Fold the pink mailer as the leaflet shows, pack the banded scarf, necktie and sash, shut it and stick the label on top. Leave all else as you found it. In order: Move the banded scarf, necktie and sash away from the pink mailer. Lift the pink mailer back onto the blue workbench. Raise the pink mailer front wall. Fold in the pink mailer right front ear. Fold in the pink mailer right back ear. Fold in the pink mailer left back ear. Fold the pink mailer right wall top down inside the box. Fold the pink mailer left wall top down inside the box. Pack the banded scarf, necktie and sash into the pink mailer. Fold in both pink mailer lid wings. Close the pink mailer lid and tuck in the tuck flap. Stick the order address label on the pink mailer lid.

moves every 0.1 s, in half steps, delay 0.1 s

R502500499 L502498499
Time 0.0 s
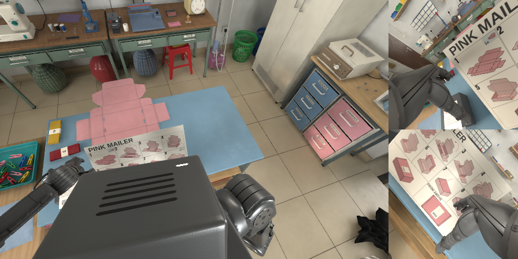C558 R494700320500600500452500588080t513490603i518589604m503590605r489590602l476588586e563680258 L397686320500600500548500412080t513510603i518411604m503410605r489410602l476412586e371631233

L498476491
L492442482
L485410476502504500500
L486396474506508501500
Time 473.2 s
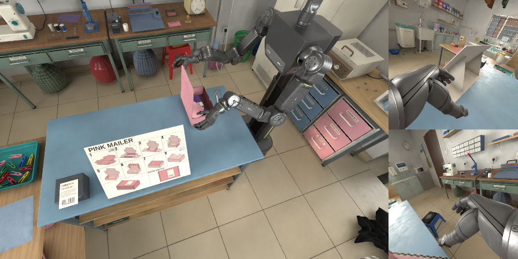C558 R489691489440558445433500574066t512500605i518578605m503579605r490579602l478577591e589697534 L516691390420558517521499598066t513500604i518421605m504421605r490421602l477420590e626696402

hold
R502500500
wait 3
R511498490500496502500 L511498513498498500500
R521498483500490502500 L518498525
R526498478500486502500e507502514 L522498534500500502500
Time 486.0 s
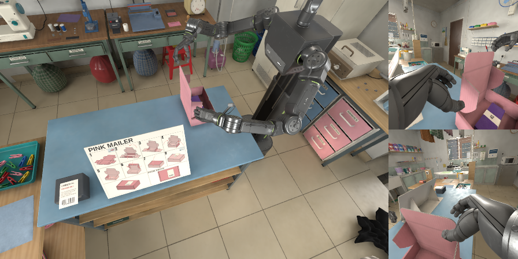C558 R498658464515571432404493473040t513513605i517565605m504566605r490566602l477567592e560663551 L524682400487565575597525496040t512487605i518434605m503434606r490434602l477433592e625674373

R535486435536504530500 L551522517483536527500
R535486435536504530500e475466444 L557524520483536527500
R533486434536504530500e473454442 L560526525483536527500
R533486434536504530500e473444442 L559528527484538525500
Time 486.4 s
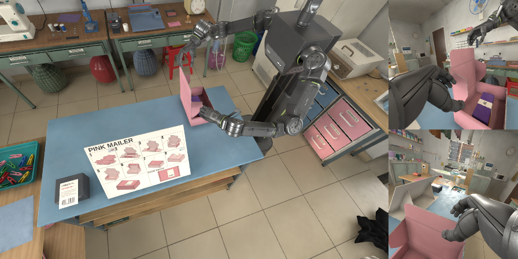C558 R503657451498587451406482472040t513513605i517565605m504566605r490566602l477567592e555656540 L534687402492571570587540470040t513487605i518434605m503434606r490434602l477433592e630678374

R533486436536504528500e476438438 L555530526484538525500
R533488436536504528500e479432435 L548532524484538525500e512498493
R532490438536504528500e484432430 L542534523481536526500e507492489
R532502440532504527500e491440430 L532534522481536526500e499484487
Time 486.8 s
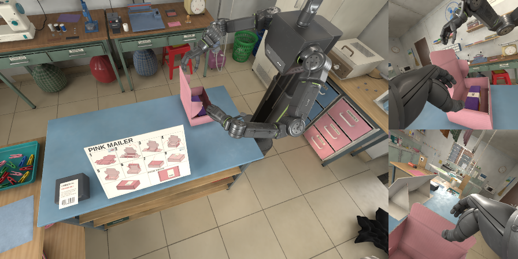C558 R508655441483594469408474470040t513513605i517565605m504566605r490566602l477567592e551648532 L542692405495576565573547451040t513487605i518434605m503434606r490434602l477433592e633679374

R528512447529502526500e495442437 L525534525483536527500e488482489
R519514466520502517500e498458458 L515534531484536525500e480478491
L509538537484536525500e472480495
L501540544482536524500e466486504
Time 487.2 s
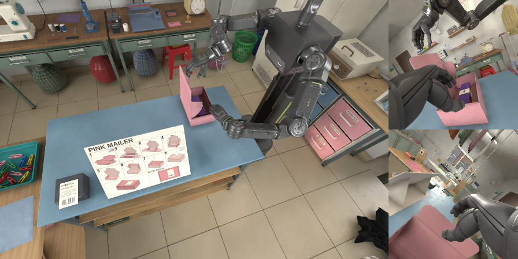C558 R511657432469594487412466466040t513513605i517565605m504566605r490566602l477567592e550638521 L547698409495582558552551432040t513487605i518434605m503434606r490434602l477433592e632676372

L496542549481536526500e459488508
L491542551483536527500e453486513
L488540549484534525500e452490519
L492528533487524517500e465494516
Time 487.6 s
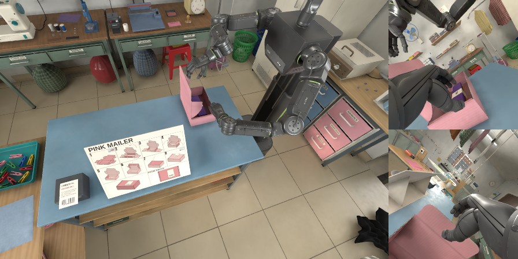C558 R512657432468594488412466466040t513513605i517565605m504566605r490566602l477567592e550637520 L546706416494586550528550418040t513487605i518434605m503434606r490434602l477433592e626674372

hold
L500502506
hold
hold
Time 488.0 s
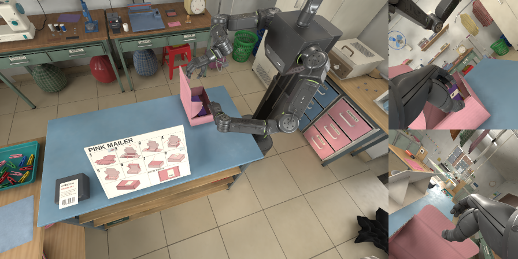C558 R512657432468594488412466466040t513513605i517565605m504566605r490566602l477567592e550637520 L545710420492588546515547413040t513487605i518434605m503434606r490434602l477433592e622673374

R501500502
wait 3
R503498505 L501498502
L501498504
hold
hold
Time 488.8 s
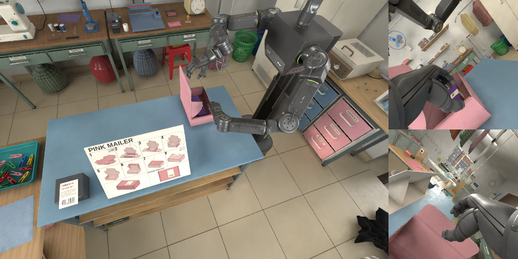C558 R512657432468594488412466466040t513513605i517565605m504566605r490566602l477567592e550637521 L545710421492588546515547413040t513487605i518434605m503434606r490434602l477433592e622673374

hold
hold
L502500507501484502500
L503500511503468505500
L506500516505456505500
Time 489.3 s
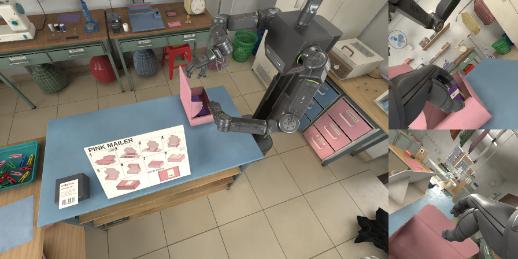C558 R512657432468594488412466466040t513513605i517565605m504566605r490566602l477567592e550637521 L544710421490588546519547414040t513487605i518434605m503434606r490434602l477433592e623674374

L508500516504454507500
L506500518504454507500
L506502518504454507500
L503500519505454505500e547500485
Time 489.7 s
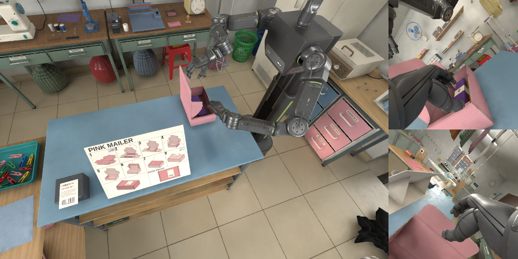C558 R512657432468594488412466466040t513513605i517565605m504566605r490566602l477567592e550637521 L545710424474586543540550423040t513487605i518434605m503434606r490434602l477433592e634676371

L506500518505454505500
L506500518503454505500
L506502518502454507500
L505498522504456507500e526508502
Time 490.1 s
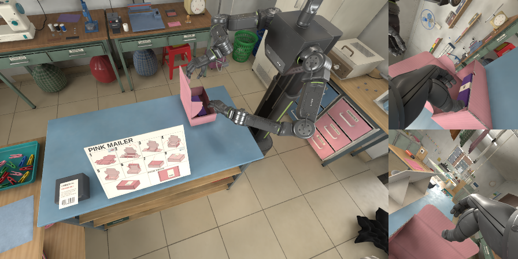C558 R512657432468594488412466466040t513513605i517565605m504566605r490566602l477567592e550637521 L545711426461585536558553438040t513487605i518434605m503434606r490434602l477433592e641675368

L506496524506460510500e540554537
L506496526506460508500e558598581
L503498521504456507500e564616615
L502500515503452505500e562616639
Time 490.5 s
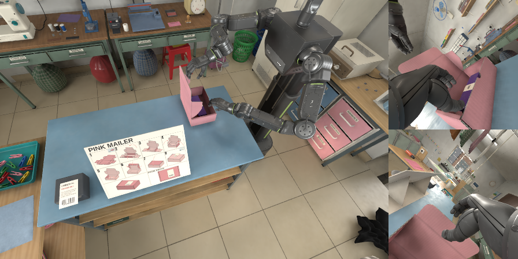C558 R512657432468594488412466466040t513513605i517565605m504566605r490566602l477567592e550637521 L545710430450582528568558455040t513487605i518434605m503434606r490434602l477433592e648681372

L503502513503450505500e558604657
R496500507 L503504513503448505500e548588669
R488498514500500498500e497488512 L502504515503448505500e540570677
R481498520e496482517 L502506517503450505500e531550675
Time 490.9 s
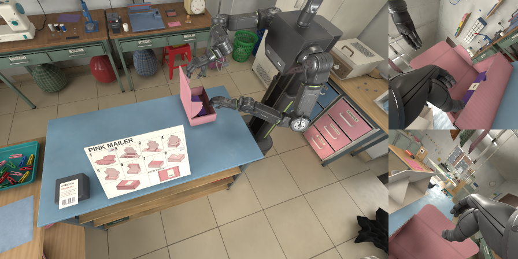C558 R511657432468594488412466466040t513513605i517565605m504566605r490566602l477567592e550637521 L545710432441579515576561477040t513487605i518434605m503434606r490434602l477433592e658699396

R478498523500502498500e497478520 L503504519503452505500e523532664
R478498523500502498500e498480518 L503504519501452504500e517516655
R478498523501502496500e498480518 L503504519501452504500e510502649
R483496518e499484514 L502502515501462502500e504496616
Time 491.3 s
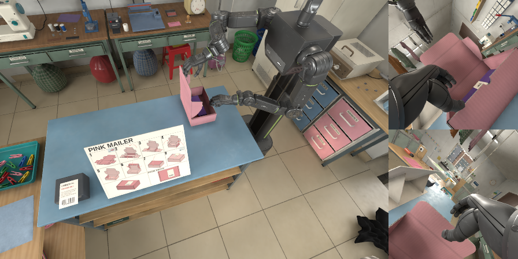C558 R507657436470595489412468466040t513513605i517565605m504566605r490566602l477567592e549634524 L545710434436577499577564501040t513487605i518434605m503434606r490434602l477433592e664706423

R491498510
hold
hold
hold
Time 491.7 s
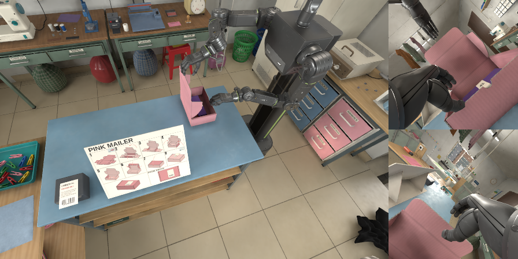C558 R505657438471595489411469467040t513513605i517565605m504566605r490566602l477567592e549632526 L545711435436577491576564511040t513487605i518434605m503434606r490434602l477433592e665706438

hold
hold
R496514499t500502500i500499501m500498500r500499500l500499500e500496498 L500512502502500492500t500499500i500501500m500502500r500501500l500501500e491502485
R491528496t500506500i500495501m500495500r500495500l500495500e499492496 L498526500502500482500t500495500i500505500m500506500r500505500l500505500e482506467
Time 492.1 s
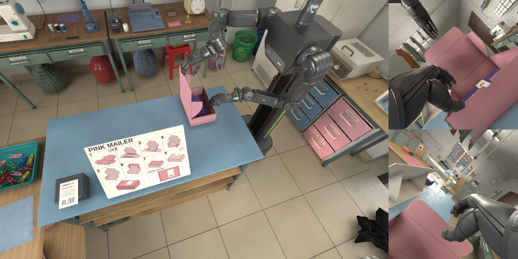C558 R505657438471595489411469467040t513513605i517565605m504566605r490566602l477567592e549632526 L545711435437577491576564511040t513487605i518434605m503434606r490434602l477433592e665706438

R485540492m500495500e500500492 L496536499504500474500e473506450
R485544492500500498500t500505500i500493500m500495500r500495500l500495500e500510490 L497538497505500472500t500495500i500505500m500506500r500505500l500505500e468506445
R485546492t500505500i500492500m500495500r500495500l500495500 L497538497505500470500t500495500i500505500m500506500r500505500l500505500e465504442
R487542495t500504500i500492500m500495500r500495500l500495500 L499536498505500472500t500495500i500505500m500506500r500505500l500505500e464502446
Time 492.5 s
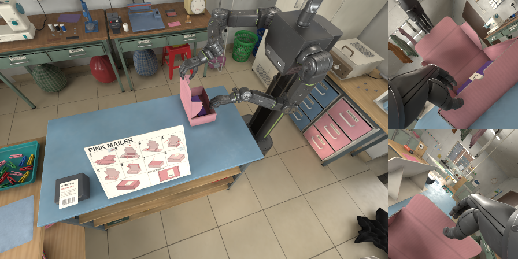C558 R502665436472595489411470467026t513520605i517557606m504559606r490559602l477561592e549633524 L545718435450586493585550513027t513481605i518441605m503442606r490441602l477439592e660707429

R493528496t500505500i500493500m500494500r500495500l500495500 L500524500503500480500t500495500i500505500m500506500r500505500l500505500e473500460
R496514499500500500500t500505500i500492500m500494500r500495500l500495500 Lt500495500i500505500m500506500r500505500l500505500
Rt500505500i500492500m500494500r500495500l500495500 L502502500t500495500i500505500m500506500r500505500l500505500
Rt500505500i500492500m500494500r500495500l500495500 Lt500494500i500505500m500506500r500505500l500505500
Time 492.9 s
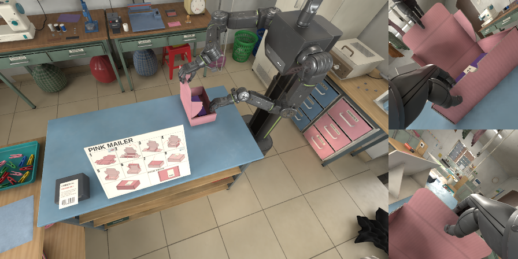C558 R501669436472595489411470466013t513525605i517549606m504552606r490554602l477555592e550634523 L545722435458590494589543513015t513476605i518446605m503449606r490446602l477445592e656707424

Rt500505500i500494499m500494500r500495500l500495500 Lt499494500i500506500m500506500r500505500l500505500
Rt499506500m500494500r500495500l500495500 Lt499494500i500506500m500506500r500505500l500505500
Rt500501499m500494499r500495500l500495500 Lt500499499i500506499m500505499r500505500l500506500
Rt500507498i500495498m500499499r500492500l500492500 Li500506499r500505500l500506500
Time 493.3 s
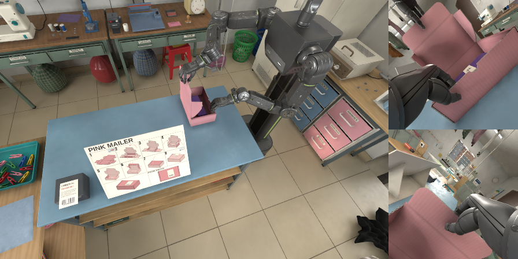C558 R501669436472595489411470466004t513528606i517543606m504545606r490548602l477549592e550634523 L545722435458591494590542513003t512470605i518453606m503456606r490452602l477451592e656707424

Rt501516494i500490496m500499498r500491500l500491500 Lt501491498i500503499r500508500l500507500
Rt502524491i499488495m500498498 Lt501482494i499506497m501504497
Rt503526489m500497498 Lt502476490i499510495m501506496
Ri498489495m500497499 L502500500i499511495r501504498l502503499
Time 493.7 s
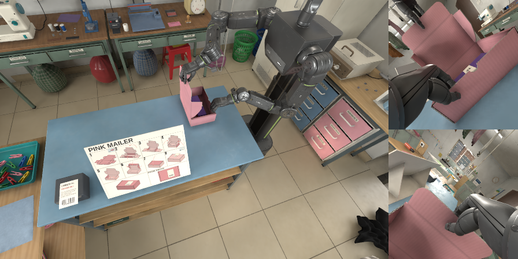C558 R501669436472595490411470467000t513528605i518540605m504542603r489539603l476541592e550634523 L545722435458591494590542513000t513468605i517455605m503458605r489459603l476457593e656707424

Rr501496498 L502508500m501507496r501505497
Rl501498499 L502514500t502479491m501507497l502504499e499500489
L502514500r501504498
L502514500
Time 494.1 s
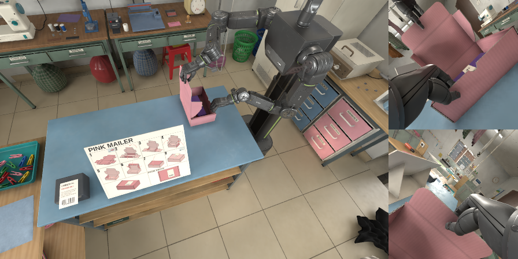C558 R501669436472595490411470466000t513529605i517540605m504541603r489539603l476540592e550634523 L545722435457590494589543513000t513467604i517456605m504457605r489459603l476457593e656706424

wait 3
Lm500507496l503504498
R498498500
hold
hold
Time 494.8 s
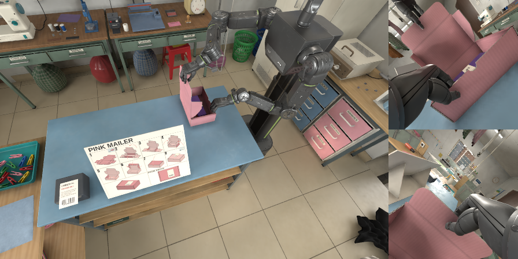C558 R501669436472596490411470466000t513529605i517540605m504541603r489539603l476540592e550634523 L545722435458590494589543513000t513467604i517455605m503458605r490459603l476457593e656707422

hold
R508500502494502515500t503528487i499487494m500497498r501496498l502498499
R516504502488502530500t505538478i498481490m500494497r502494497
R524508504484502541500t506539476i498480489m501494496
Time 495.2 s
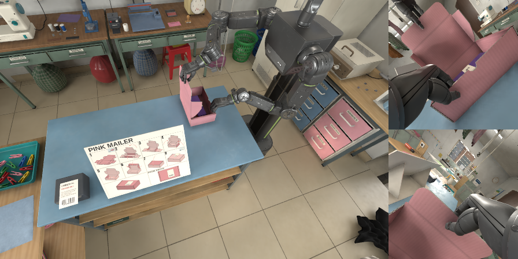C558 R501669436471595489411469467000t513529605i517540605m504541603r489539602l476540592e550635523 L545722435458590494589543513000t513467604i517455605m503458605r490459603l476457592e656707422

R529512507483500545500i497481489 Lt501481492l504504498
R531516508483500545500
R531520508483500545500
R527526507483500545500e508546508 Ll502503498
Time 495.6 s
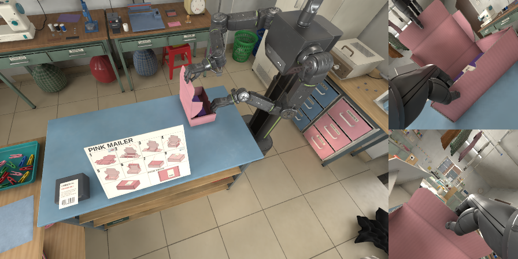C558 R505669437448584481422445471000t513530604i518540605m506540603r490539603l477541592e550641528 L545722435457590494589543513000t513467604i517455605m503457605r490459603l477457592e656706422

R523532506483500545500
R520538503481500545500e518570502
R516542502481500543500t505537478m498492496r501493496l502496498e525586500
R512546501485500535500t505537477i497478487m498494497r500494497l501497499e527584499
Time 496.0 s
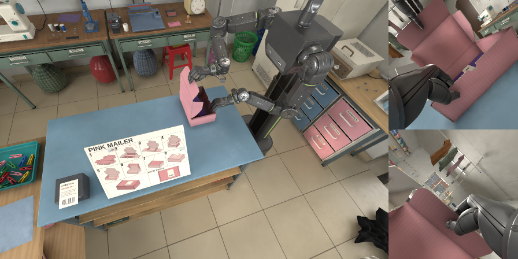C558 R509671438428565474440424477000t513531604i518541605m506541603r490540603l477542592e551648530 L545722435457590494589543513000t513466604i517455605m503457605r490459603l476457592e656706422

R509546498490500524500e528574497
R505546497493500513500e526562496
R502546499e525554498
R500538498e519538499
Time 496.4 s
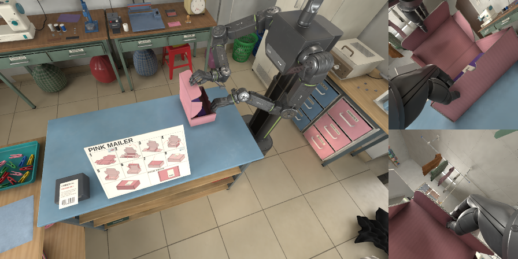C558 R510676439418549470455413482000t513532604i518541605m505542603r489540603l477539591e556661530 L545722435457590494589543513000t513467604i517455605m503457605r490459603l476457592e656706422

R497532497
hold
hold
R495524495502500492500 Lr500505497l502502499
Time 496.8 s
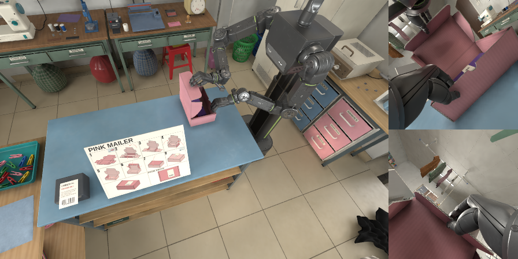C558 R511678439416546469457411484000t513532603i518543606m505544603r488543604l477539592e558665530 L545722435457590494589543513000t513466604i517455605m503457605r490458603l476457592e656706422

hold
hold
R497502497500500500500
hold
